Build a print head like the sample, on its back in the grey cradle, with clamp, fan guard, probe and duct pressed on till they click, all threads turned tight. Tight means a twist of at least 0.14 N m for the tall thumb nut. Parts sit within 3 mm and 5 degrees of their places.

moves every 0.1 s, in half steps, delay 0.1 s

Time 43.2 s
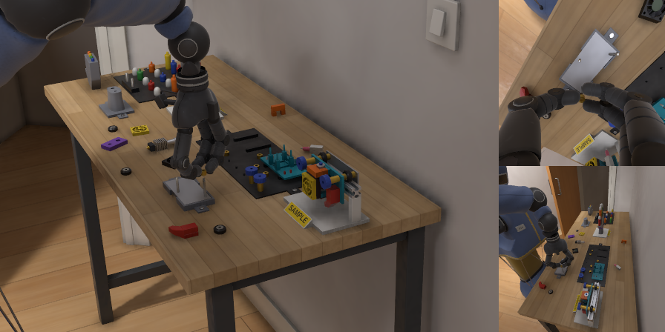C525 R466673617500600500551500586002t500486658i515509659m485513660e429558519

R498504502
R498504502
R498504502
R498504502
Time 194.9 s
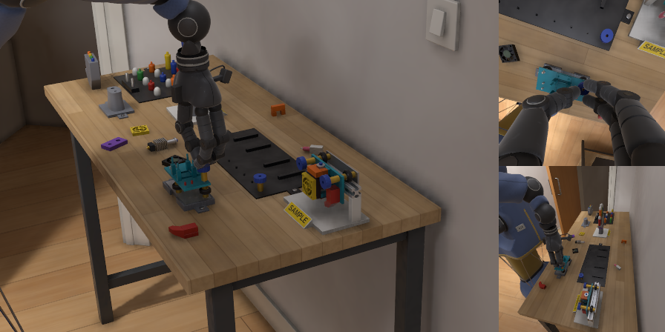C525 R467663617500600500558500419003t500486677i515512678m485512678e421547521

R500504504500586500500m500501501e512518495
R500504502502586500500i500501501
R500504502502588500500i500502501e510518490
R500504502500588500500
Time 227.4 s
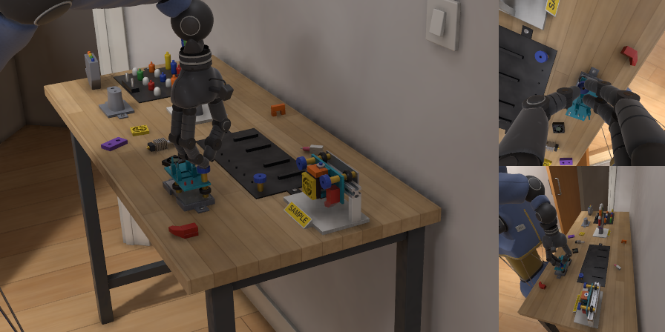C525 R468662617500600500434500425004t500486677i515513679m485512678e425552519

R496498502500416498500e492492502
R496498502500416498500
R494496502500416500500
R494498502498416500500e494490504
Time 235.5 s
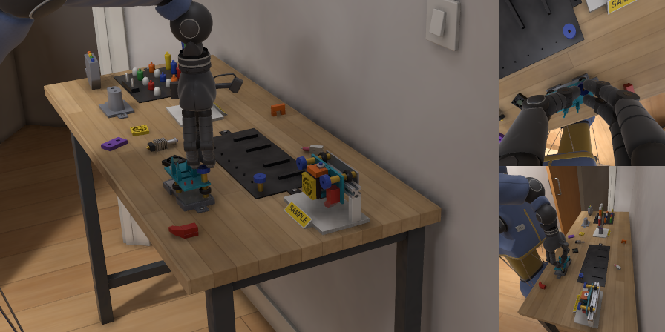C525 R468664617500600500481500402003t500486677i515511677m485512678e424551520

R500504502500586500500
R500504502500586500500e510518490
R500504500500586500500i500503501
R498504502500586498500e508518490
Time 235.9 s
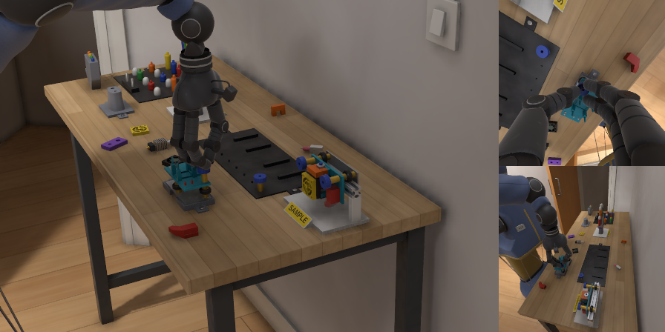C525 R469664617499600499426499432004t500486677i515512678m485513678e426553519

R500502502502582498500
R500496502500552500500
R498490502500514500500
R498490504500468498500i500500501e494492498
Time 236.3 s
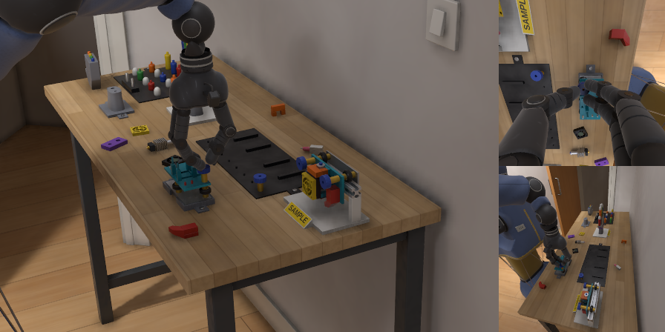C525 R469663617499600499407499464005t500486677i515514678m485513678e427555518

R496492502500432498500i500499500e492488500
R496494504500416500500e494488504
R496498504500412500500i500499499
R496498504500412500500
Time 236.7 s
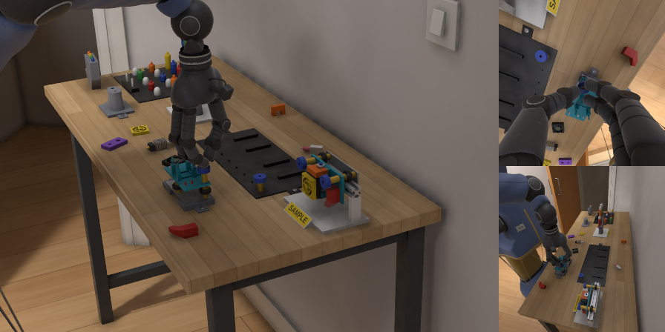C525 R468663617500600500435500424004t500486677i515514679m485513679e425552519

R496498502500418500500e494492502
R496504502500450498500
R496510502500488498500
R498508500500534500500
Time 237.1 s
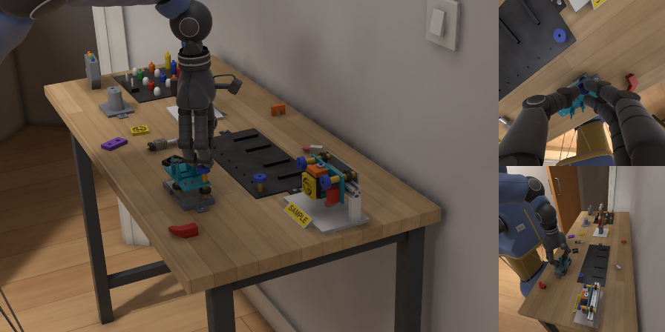C525 R468664617500600500476500403004t500486677i515513678m485512678e424551520

R500504500500570500500
R502504502500586500500e510518494
R500504502500590500500
R500504502500592500500m500499500e508518490
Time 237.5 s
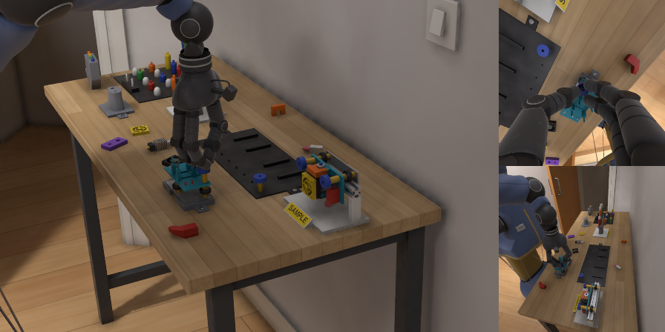C525 R469664617500600499433500425004t500486677i515513678m485513678e425553519

R500504500502584500500
R500504500500552500500
R498504500500520498500
R498504504500506498500
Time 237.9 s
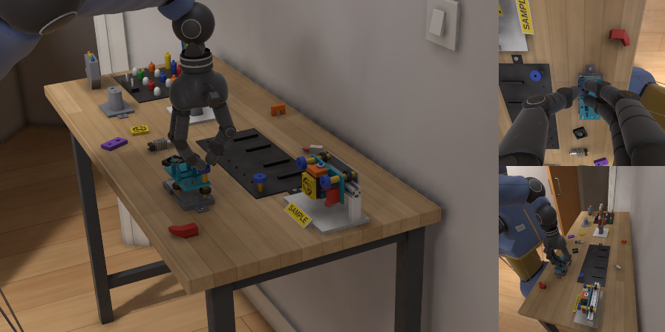C525 R469664617500600500406500465003t500486677i515512677m485513678e426555518

Ri500501501
hold
R500502502t500495500i500506501m500504501
R498496502t500489500i500514501m500512501
R498490502500494500500i500516501m500514501
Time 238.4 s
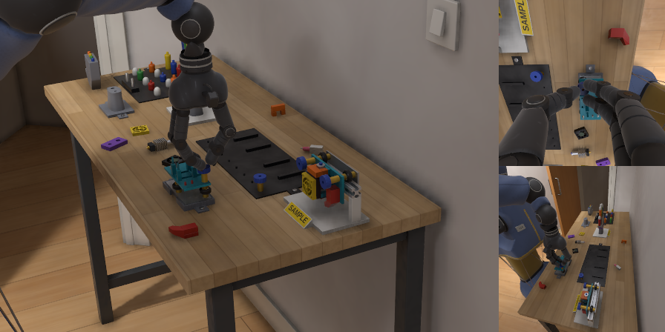C525 R469664617500600500406500465008t500483677i515514678m485514678e426555518

R496494502500460500500i500509500m500510500e496492500
R496500504500424498500i500501500m500502500
R496508504500408498500i500497500e498494504
R496512504500406500500m500498500e498496504
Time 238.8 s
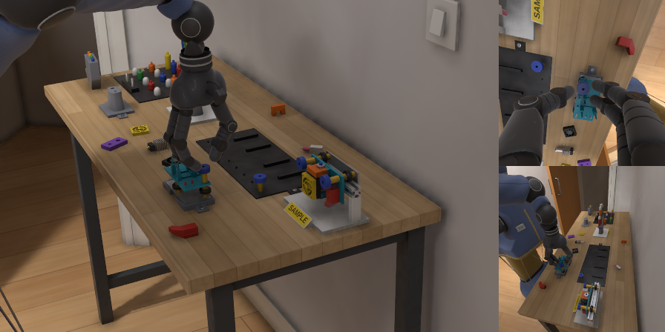C525 R468663617500600500421500439027t500475677i515526678m485525678e426553519

R496512502500404500500e498496504
R496510502500410500500
R496504502500444498500
hold
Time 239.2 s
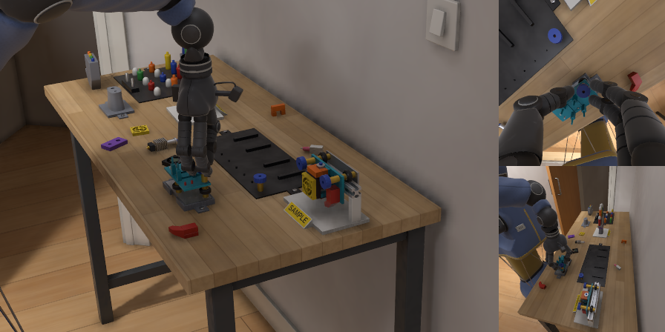C525 R468667617500600500484500401025t500475677i515523678m485524678e425552520

R498496502500498500500
R498496502
Rt500504500i500495500m500495500
Rt500505500i500494500
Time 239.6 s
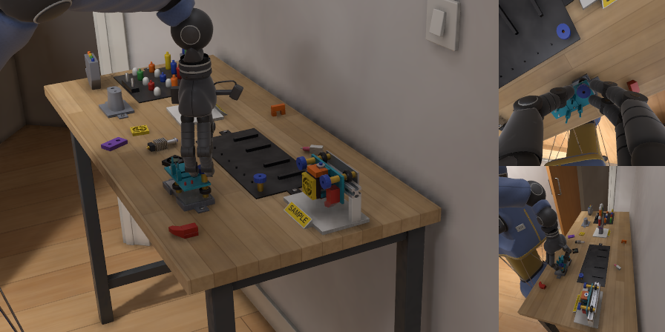C525 R468667617500600500487500401025t500475677i515523678m485523678e425552520

Rt500505500i500494500m500494500
Rt500505500i500499500m500494500
Rt500501499i500498499m500499499
Rt500505498i500494498m500496498
Rt500509496i500491497m500494497
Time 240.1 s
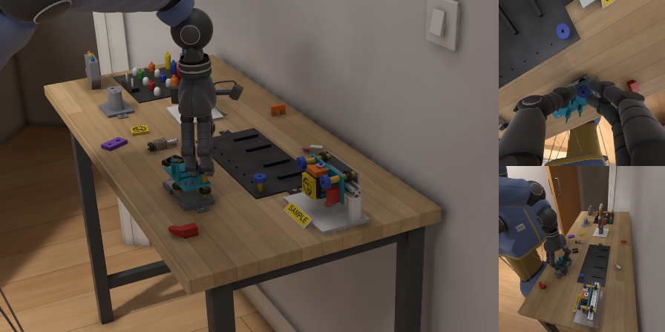C525 R468667617500600500487500401017t500480677i515519679m485519679e425552520

Rt500508497i500492497
Rt500508497m500493498
hold
R498498502500506500500m500494498
R498500502500536500500
R500502502500568500500e508514494
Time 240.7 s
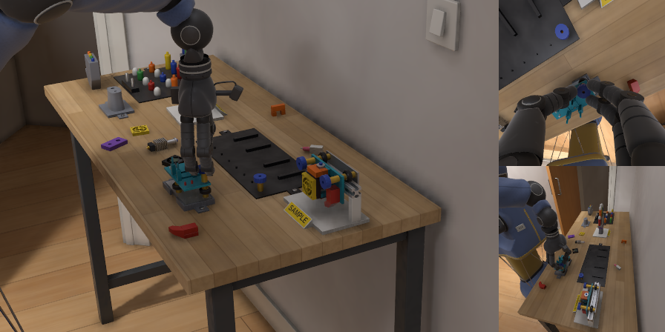C525 R468667617500600500482500402014t500481676i515518678m485518678e425552520

R500502500500582500500t500509497i500493498m500492498
R498500500500580500500t500510497i500492498m500491497
R498500502500550500500t500511496m500489496
R498500502500518500500i500492497
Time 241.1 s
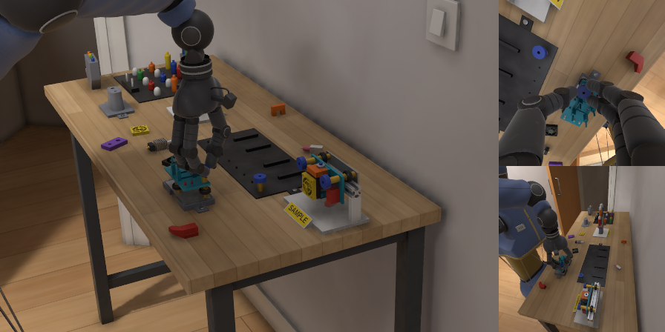C525 R469667617500600500433500426014t500481676i515517678m485519678e427555519

hold
R496500504500502500500
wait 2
Rt500508497i500494498m500492497
Rt500503499i500498499m500497499
Rt500499500i500501500m500501500
Rt500498500i500502500m500502500
Rt500497500i500503500m500503500
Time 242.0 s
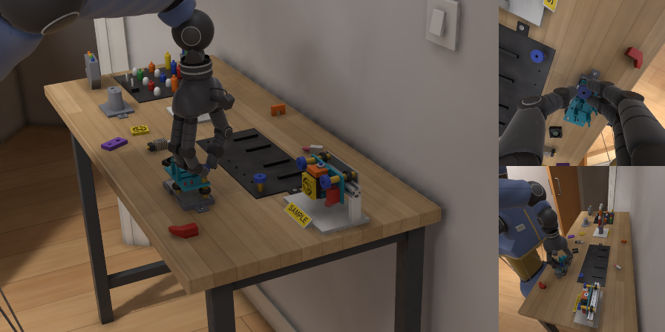C525 R469667617500600500430500428016t500480676i515518678m485520678e427555519

Rt500497500i500503500m500503500
hold
hold
hold
R498494500
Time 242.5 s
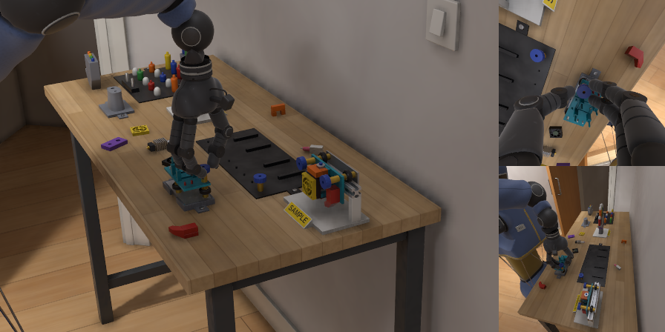C525 R468667617500600500430500429023t500477676i515521678m485523678e427555519

R498492500500494500500e496494500
R498494502500464500500i500501500e494490504
R496496504500432498500
R496498504500418498500t500499500i500501500
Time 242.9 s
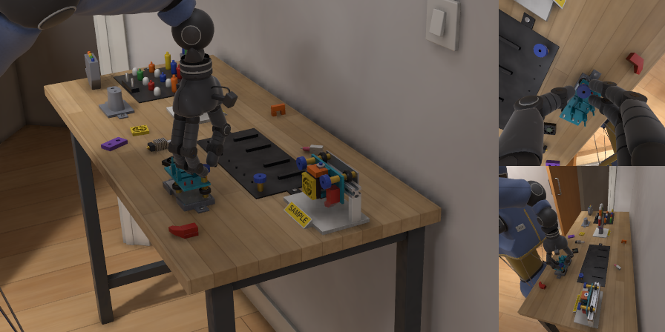C525 R468667617500600500451500413023t500477676i515522678m485523678e426553519

R496498502498422500500i500501500e496492504
R496498502498450500500
hold
hold
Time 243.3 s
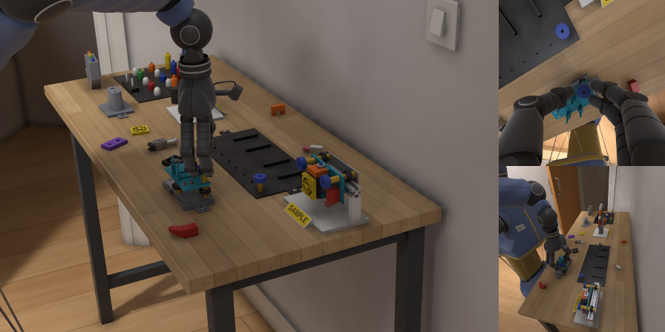C525 R468667617500600499487500401024t500476676i515523678m485523678e425552520

hold
Rt500505500i500495500m500494500
hold
Rt500505500i500495500m500494500
Rt500505500i500501500m500499500
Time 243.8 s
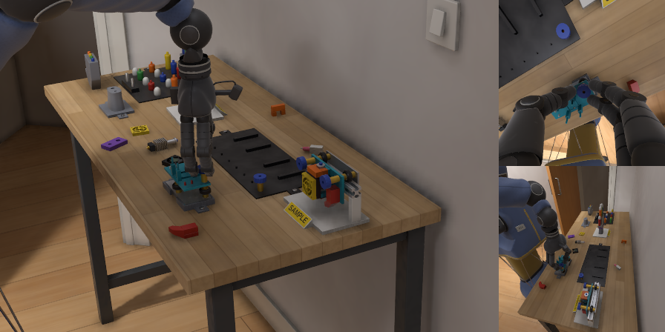C525 R468667617500600500487500401017t500480677i515520678m485519679e425552520

Rt500503499i500497499m500496499
Rt500507497i500493497m500493497
Rm500492497
hold
Rt500508497i500493498
hold
R500498500500520500500
R500500500500554500500e506512492
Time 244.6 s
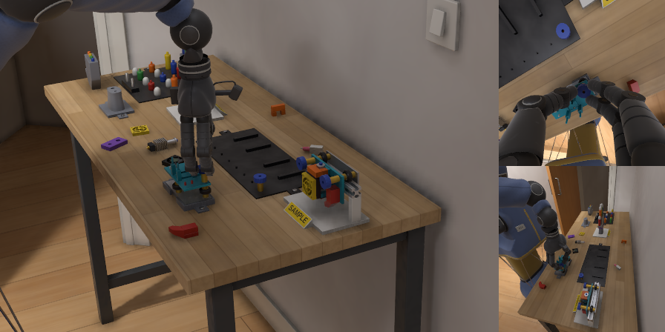C525 R468667617500600500487500401014t500481676i515519678m485518678e425552520

R500502500500576500500
R500502500500584500500e510516492
R498500502500566500500t500509497m500490497
R496500504500532500500t500510496m500488496
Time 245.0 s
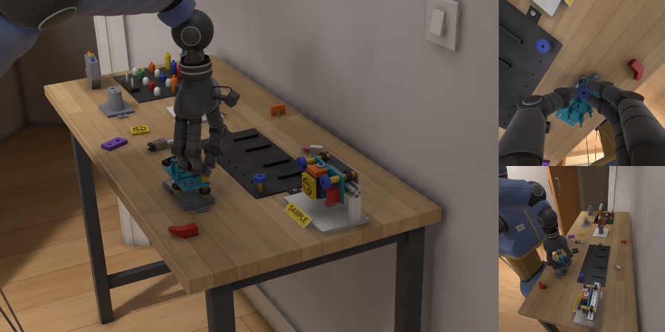C525 R469667617500600500436500423014t500481676i515516677m485520678e427554519

Rt500511496i500495499m500487496
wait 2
Rt500505498i500497499m500494498
Rt500499500i500500499m500500501
Rt500498500i500502500m500502500
Rt500498500i500503500m500502500
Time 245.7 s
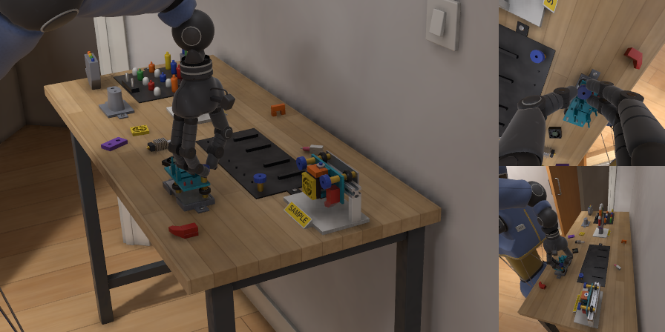C525 R469667617500600499430499428015t500481676i515516677m485520679e427554519

Rt500497500i500503500m500503499
R498498502i500502500
Rm500502500
Ri500501500
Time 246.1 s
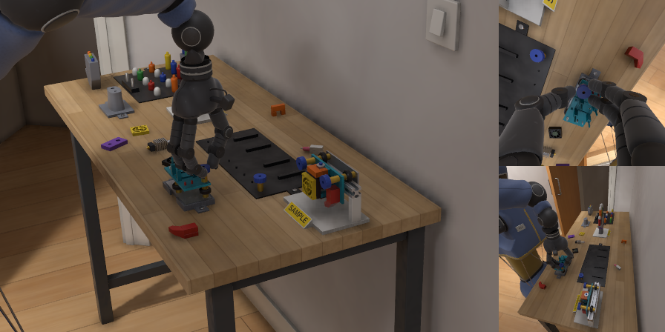C525 R468668617500600499430500428022t500477676i515521677m485523678e427555519

R498496502
R498492502
R498492502500482500500
R496494502500448500500e494494500
R496496502500424500500i500501500
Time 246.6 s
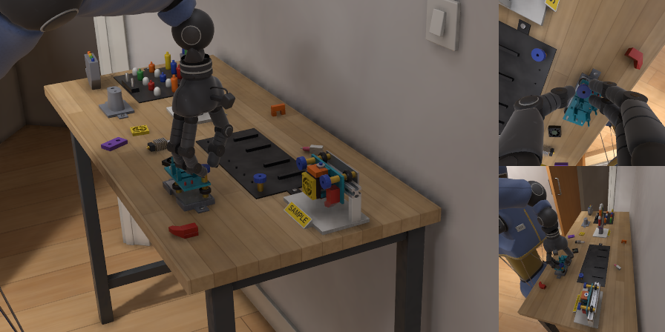C525 R468667617500600500434500425023t500477676i515521677m485524678e427554519

R496496502500416500500t500499500i500501501
R496498502500434500500i500501501m500499500e496494502
R496498502500468500500
Ri500501500
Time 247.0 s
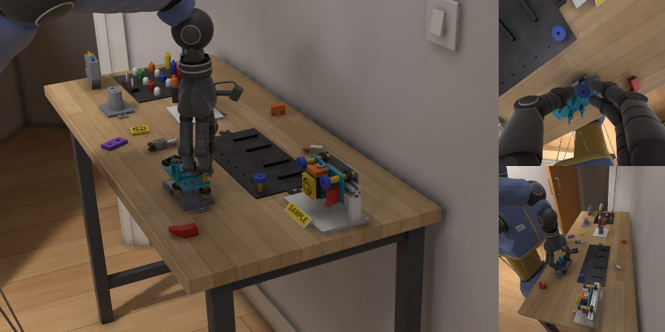C525 R468667617500600500486500401024t500476676i515522678m485523678e425552520

R498498502
R498498502500500498500
hold
hold
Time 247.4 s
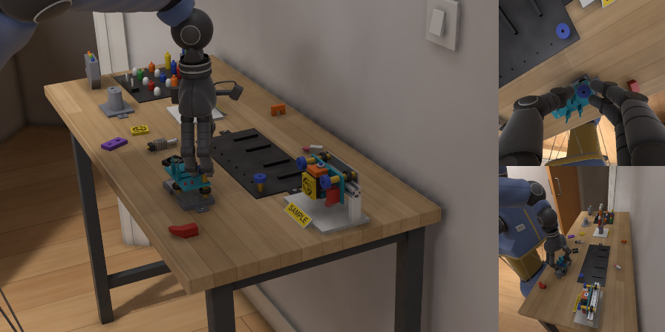C525 R468667617500600500487500401024t500476676i515523678m485523678e425552520

hold
Rt500504500i500496500m500495500
Ri500495500m500494500
Rt500505500i500495500m500494499
Rt500504500i500499500m500499499
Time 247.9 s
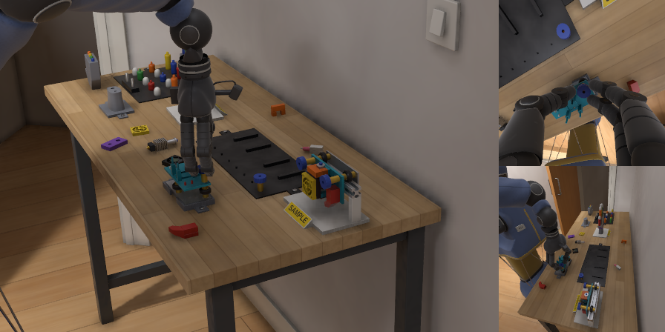C525 R468667617500600500487500401019t500479676i515521678m485520679e425552520

Rt500501499i500498499m500497499
Rt500505498i500495498m500494498
Rt500509496i500491497m500490497
Rt500511496i500490497m500490497
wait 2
R498498502500506500500
R500500502500536500500
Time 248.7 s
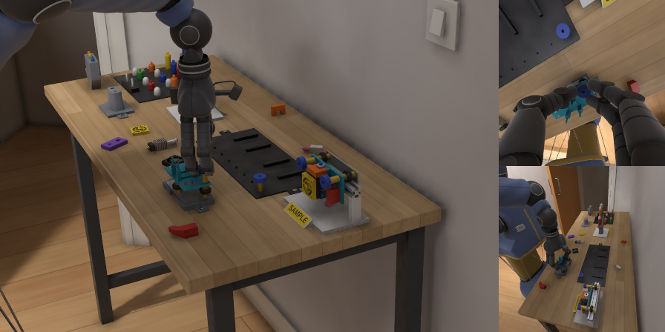C525 R468667617500600500487500401014t500481676i515518678m485517678e425552520

R500502500500568500500e510516494
R500502500500582500500t500508497i500493497m500493497
R500502500500580500500t500509497m500491497e508516494
R498500502500550500500t500510496i500495498m500488496
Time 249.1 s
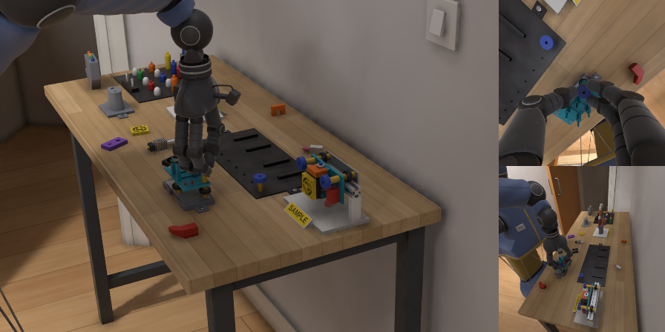C525 R469667617500600500441500419013t500482676i515516677m485519678e426554519

R496500504500518500500i500497499
R496500504
hold
Rt500507498i500498500m500490497
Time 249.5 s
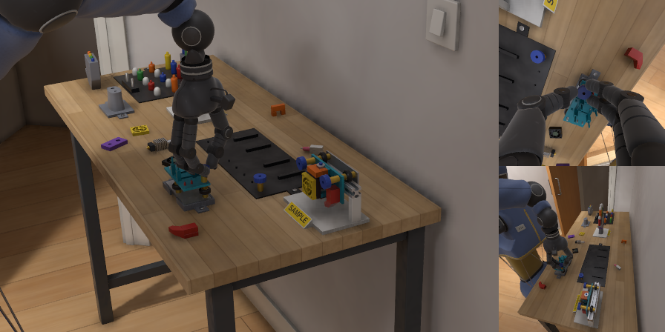C525 R469667617500600500430500428014t500481676i515515677m485520679e427555519

Rt500502499i500499500m500496499
Rt500499500i500501500m500501500
Rt500498500i500502500m500502500
Rt500497500i500504500m500503500
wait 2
Ri500504501
